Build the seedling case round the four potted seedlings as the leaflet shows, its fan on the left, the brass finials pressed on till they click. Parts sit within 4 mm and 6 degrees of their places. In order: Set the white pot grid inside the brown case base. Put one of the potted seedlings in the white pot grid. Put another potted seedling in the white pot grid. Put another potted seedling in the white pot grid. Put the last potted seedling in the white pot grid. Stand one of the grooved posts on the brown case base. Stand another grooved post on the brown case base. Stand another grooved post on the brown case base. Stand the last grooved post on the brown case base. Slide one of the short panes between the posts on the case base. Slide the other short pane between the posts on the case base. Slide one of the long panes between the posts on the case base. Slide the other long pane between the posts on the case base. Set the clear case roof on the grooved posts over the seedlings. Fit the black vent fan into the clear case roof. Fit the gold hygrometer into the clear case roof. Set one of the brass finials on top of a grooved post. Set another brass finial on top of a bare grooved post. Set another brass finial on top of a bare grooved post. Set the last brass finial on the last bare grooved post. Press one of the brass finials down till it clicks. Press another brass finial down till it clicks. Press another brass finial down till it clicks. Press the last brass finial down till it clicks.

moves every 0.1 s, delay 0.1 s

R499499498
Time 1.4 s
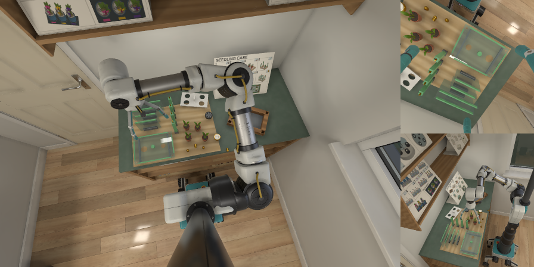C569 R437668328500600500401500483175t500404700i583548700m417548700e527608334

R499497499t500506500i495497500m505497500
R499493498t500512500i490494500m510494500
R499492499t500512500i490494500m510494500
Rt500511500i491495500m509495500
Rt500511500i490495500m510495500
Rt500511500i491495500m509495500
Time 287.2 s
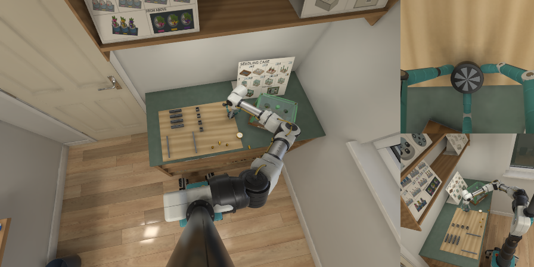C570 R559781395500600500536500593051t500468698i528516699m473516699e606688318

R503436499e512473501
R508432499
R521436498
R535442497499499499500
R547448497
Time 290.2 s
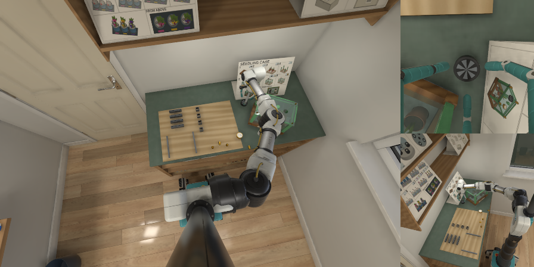C570 R589776424500600500536500593069t500459700i535520699m465520699e586684333

hold
hold
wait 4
R499497496
hold
hold
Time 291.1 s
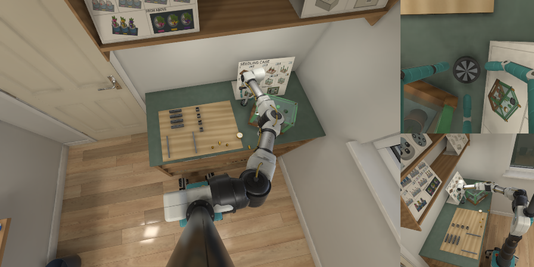C570 R589777424500600500536500593069t500459700i535520699m465520699e587684333

hold
hold
R498509498
R497518498
R497524498499500500500
R498522498
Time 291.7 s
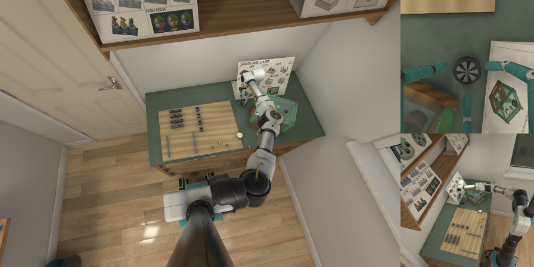C570 R589780424500600500536500593069t500459700i535520699m465520699e583686334

R498515497
hold
hold
hold
hold
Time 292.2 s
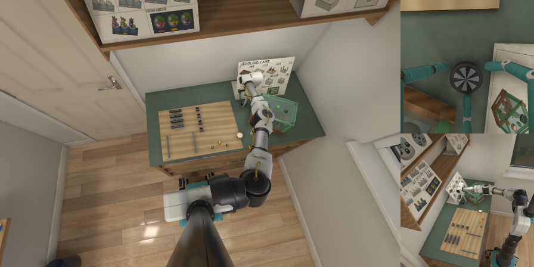C570 R589786425500600499536501593069t500459700i535520699m465520699e577687336

hold
hold
hold
R498497495
hold
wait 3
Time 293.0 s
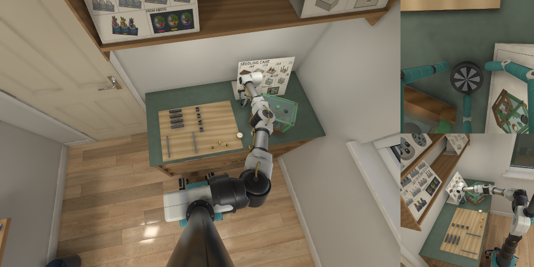C570 R589786424500600499536501593069t500459700i535520699m465520699e578687335

Rt500503500i498499500m502499500
Rt500509500i493496500m507496500
Rt500502500i499500500m501499500
Rt500505499i493496499m507496499
Rt500503500i498499500m502499500
Rt500505500i496498500m504498500
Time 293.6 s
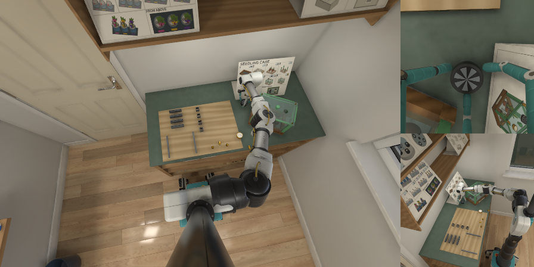C570 R589786424500600499536501593060t500464700i531518699m469518699e578687335

Rt500500501i497498500m504498500
Rt500499500i496498500
Rt500504499i497498500
R498497496t500510497i492496498m507496498
Rt500514497i487493497m513493497
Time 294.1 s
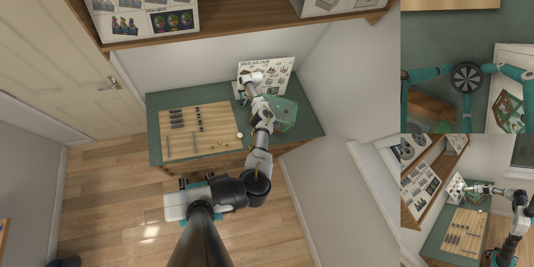C570 R589786424500600499536501593052t500467699i528516699m472516699e578687335

Ri486492496m514492496
R499497496t500510498m514491496
Ri487491496
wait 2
R498488496
R498478496
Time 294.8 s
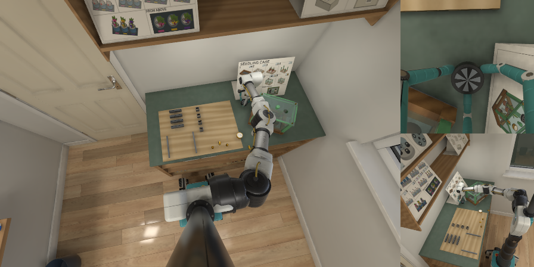C570 R589785424500600499536501593050t500469699i527516699m473516699e579687335

R499462496
R499449496
R499438497e527475494
R499432497501499500500e525472497
R499430498e519472499
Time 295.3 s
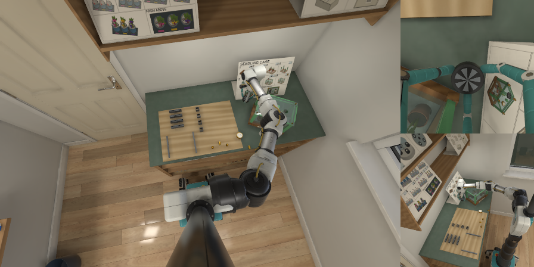C570 R589766424500600500536500593050t500469699i527516699m473516699e592680331

R499430496e516473499
R504433491e518475496
R512438483500500499500e525477489
R522446472
R530453463
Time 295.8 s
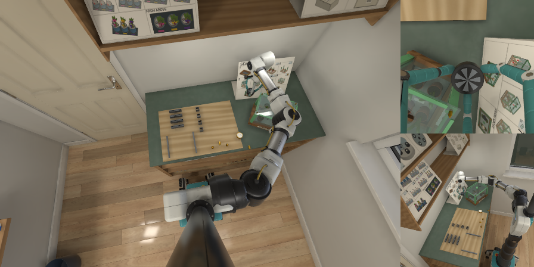C570 R592741420501600501535499594050t500469699i527516699m473516699e603670327

R536462456i486493496m513490496
R540469453
R542478450500499500500
R541485451
R536493456i488492497m514492496
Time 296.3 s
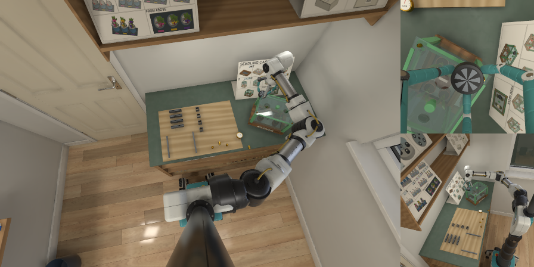C570 R606730405501600501535498594050t500469699i526517699m472516699e617666314

R528499465
R518508476
R510517486
R504525492499500499500
R501527496
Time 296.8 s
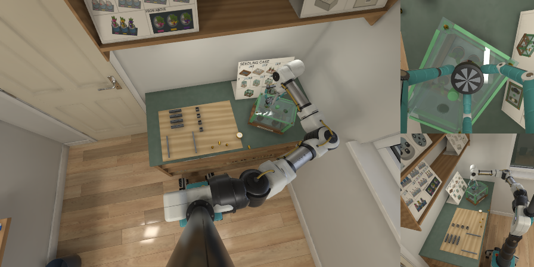C569 R615734394501600501534499594050t500469699i527516699m472516699e627664301

R500520497
hold
hold
hold
hold
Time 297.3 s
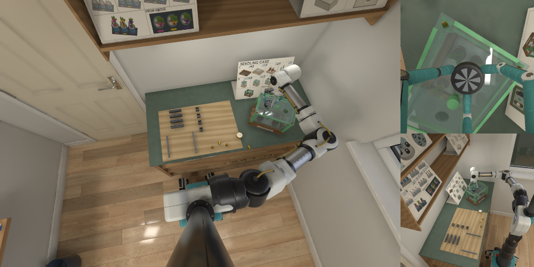C569 R616739393502600500534499594050t500469699i527516699m472516699e627666301

hold
hold
R499499501
R499499502
R499499502501500500500i488491496m515492496
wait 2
R499498498
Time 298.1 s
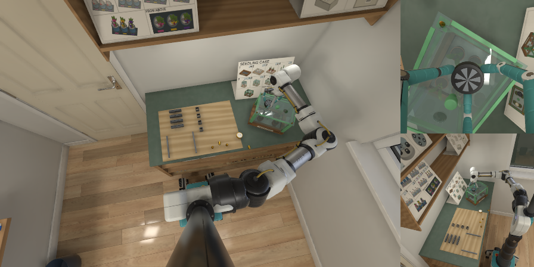C570 R616739394502600501534498594050t500469699i528516699m473517699e627666301

hold
hold
R499500498
R498502498i486492497m513491497e499499503
R498504499
R498505499
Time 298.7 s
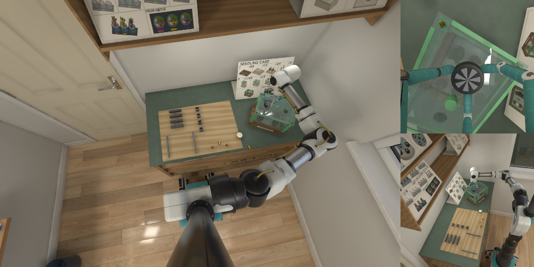C569 R616740394502600501534498594050t500469699i528516699m473516699e627666301

R499505498
R499506498
R499506498
R499505498
R499503499
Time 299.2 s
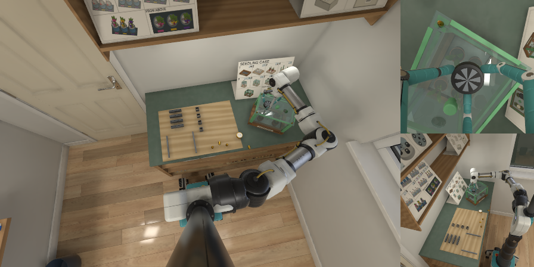C569 R616743394502600501534498594050t500469699i527516699m472516699e627666301

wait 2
Rt500507499i490494498m511493497
Rt500502499i497498499m504498499
Rt500499500i501500500m499500500
Rt500499500i501501500m499501500
Rt500498500i501501500m498501500
Rt500498500i502501500m498501500
Rt500494500i505503500m495502500
Rt500492501i507504501
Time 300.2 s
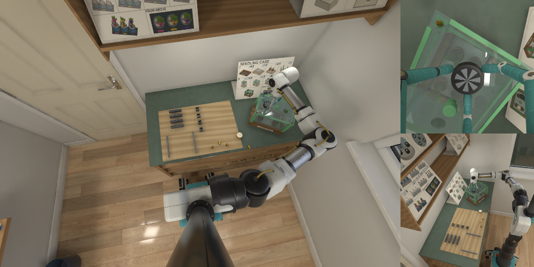C569 R616744394502600501534498594056t500467698i529517699m470518699e627666301

Rt500492501i507503501
Rt500494501i505502501
Rt500496501
hold
hold
R499489498t500502500i497499500m503498500
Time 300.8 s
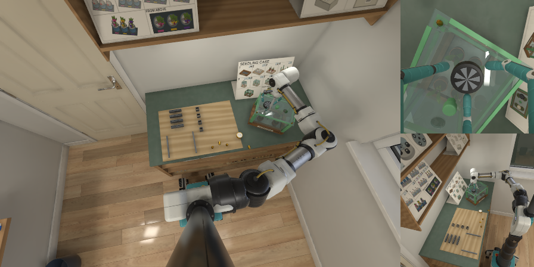C569 R616743394502600501534498594069t500459700i537521700m466519699e627666301

R499477498t500507499i491495499m508495499
R498462498t500512498i485492497m513492498
R497456497t500499500i501501500m496502500
R493463494m492505501
R488477488
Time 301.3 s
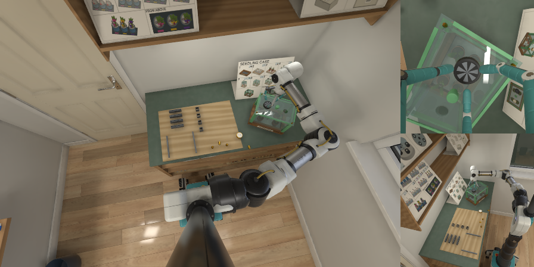C569 R615732394502600501534498594061t500462699i532519699m468518699e627663301

R479492479499501500500
R470501471
R461510463
R455515457500502501500
R452521455
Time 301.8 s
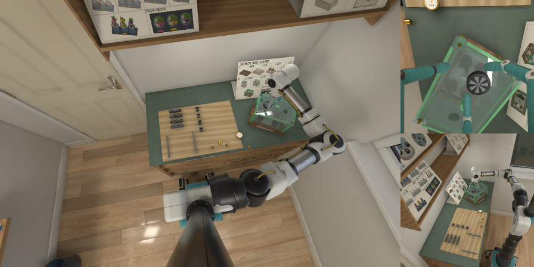C569 R606732384502600501535498594066t500460699i534520699m466520699e630662296

R452525454500502501500
R453529455499502501500
R453532456
R455536457499502501500
R457539458
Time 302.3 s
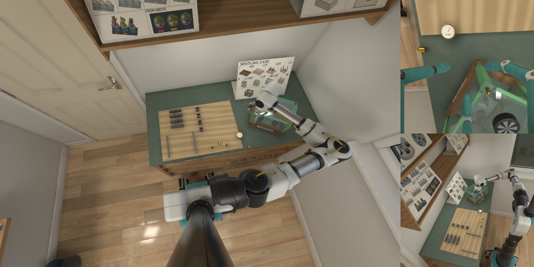C569 R587743367502600501538499593066t500460699i534520699m466520699e634662289

R460542461499502501500
R464545466e499507501
R474551476500502502500e497511503
R485555486
R494552492500501501500
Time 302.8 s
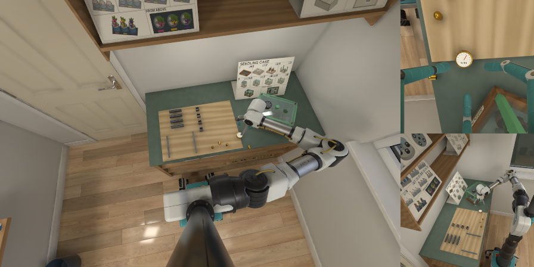C569 R574761354501600500540500592066t500460699i534520699m466520699e633666289

R498542496
R499526498
hold
hold
hold
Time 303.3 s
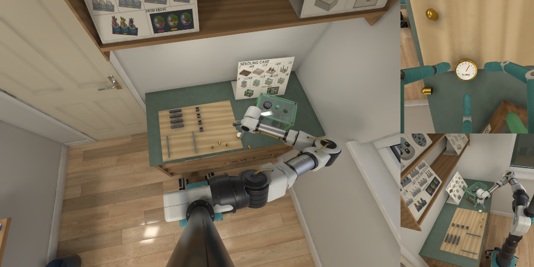C569 R573775353500600500540500591066t500460699i534520699m466520699e632671290

hold
R498509498t500503500i498498500m502499500
R498518497i496497500m504498500
R498523496t500508498i490494498m510494498
R499521498t500501500i498499500m501499500
R499515498i502501501
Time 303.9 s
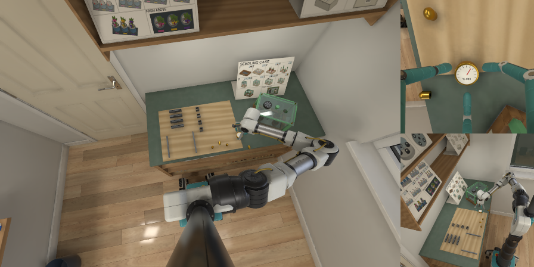C569 R572780353500600500540500591057t500465699i530517699m470517699e631673291

Ri504503501
hold
hold
hold
hold
hold
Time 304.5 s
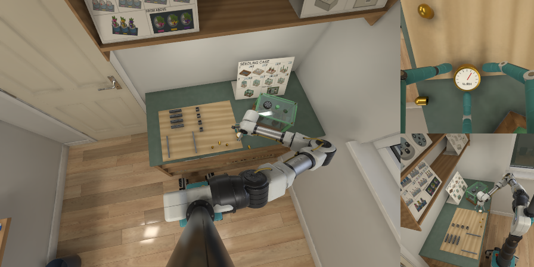C569 R572784352500600500540500591059t500464699i531518700m469518699e630675291

Rt500505500i495497500m505498500
Rt500511500i490494500m509495500
Rt500507500i495497500m505497500
Rt500505499i494496499m506497499
Rt500508498i490494497m510494497
Rt500511497i486492496m514492496
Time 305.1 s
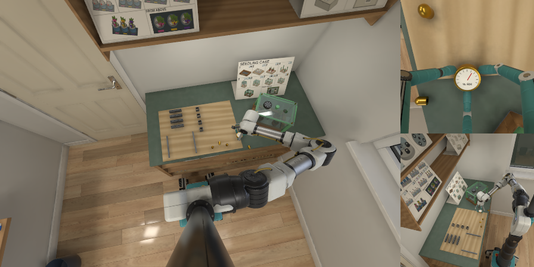C569 R572784352500600500540500591042t500473699i524514699m476514699e630675291

hold
Ri487492496
Rt500509498
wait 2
R499489499
R499478499
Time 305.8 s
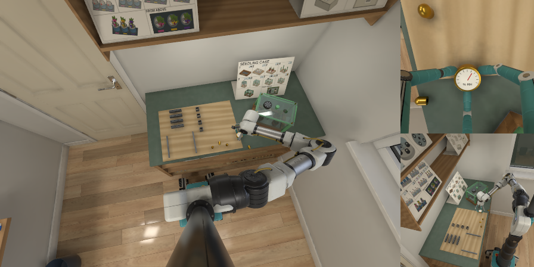C569 R572784352500600500540500591041t500474699i523514699m477513699e630675291

R499461499500503500500
R500448500500507500500
R507440503500515500500
R515440505500523500500
R524445508499529500500
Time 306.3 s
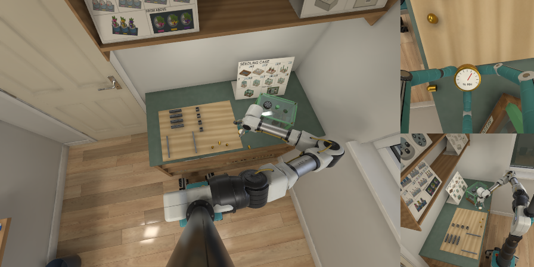C569 R574767353500600500549500587041t500474699i523514699m477513699e633669289

R530452511499532500500
R533456513499533500500
R535458514499534499500
R536460515500534499500
R538462515500534499500
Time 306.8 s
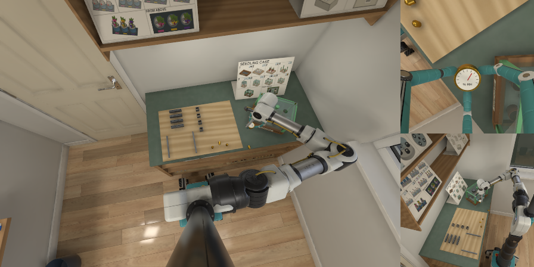C569 R586749358500600499582500557041t500474699i523514699m477513699e636661284

R539464516500534499500
R541466516500534499500
R543469517499534499500
R544471518500533499500
R546475518500533499500
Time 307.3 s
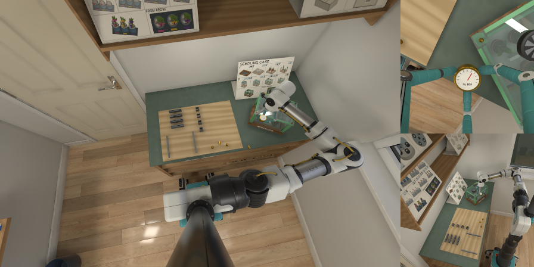C569 R603735365500600499599500513041t500474699i523514699m477513699e637657281

R546478518500534499500
R548481518500534499500
R548484519500534499500
R549488520500534499500
R550491520500533499500
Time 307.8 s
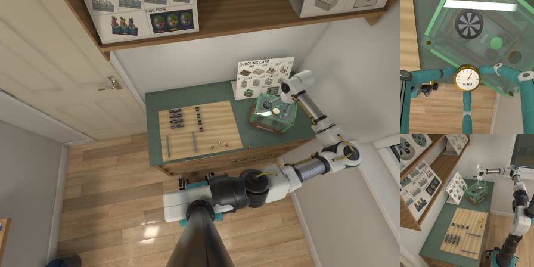C569 R622728373500600498594499467041t500474699i523514699m477513699e636657283

R549495520500532499500e493504520
R547498518500530498500e491505522
R541500516500525498500
R533503512500519498500
R523514509501513499500
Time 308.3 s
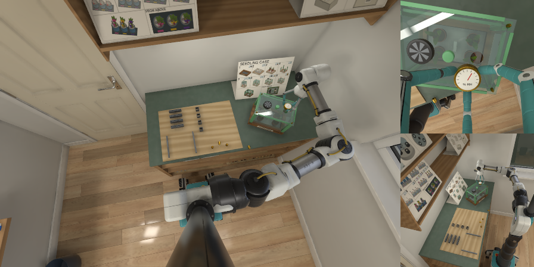C569 R642727382500600497571498430041t500474699i523514699m477513699e632659291

R516525505501510499500
R509532502
R504532500
R500522499
hold
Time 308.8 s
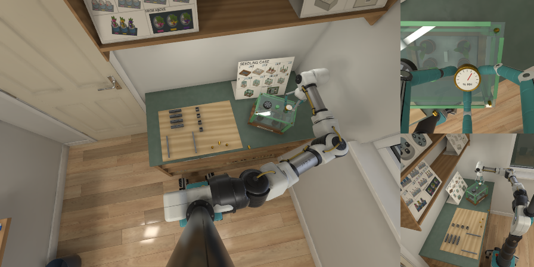C569 R646738384500600498565498424041t500474699i523514699m477513699e631662293

R499503498
hold
hold
hold
R498499498500501500500
R496501497
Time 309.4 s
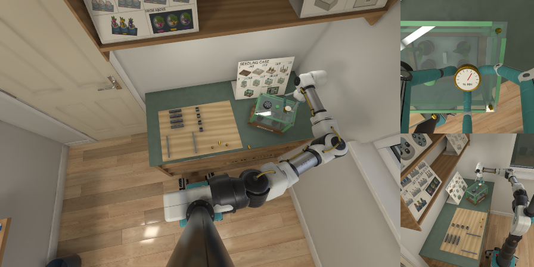C569 R647740384501600498565498424041t500474699i523514699m477513699e631663293

R496502497
hold
R498501498
R498502498
R498504498
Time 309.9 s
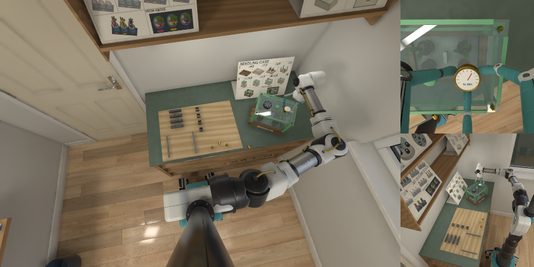C569 R646741383501600498564498423041t500474699i523514699m477513699e631663293

R499505498
R499505498
R499505499
R499504499
hold
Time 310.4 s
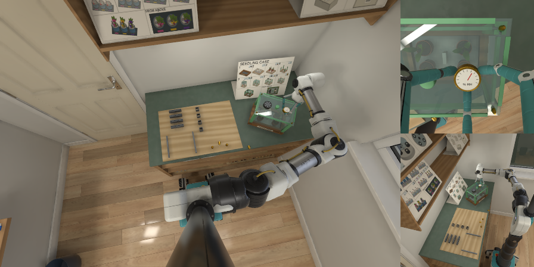C569 R646744383500600498564498423041t500474699i523514699m477513699e631663293

hold
hold
Rt500504499i493496498m507497498
Rt500501500i500500501m500500501
Rt500499500i501501500m499500500
Rt500498500i502501500m499501500
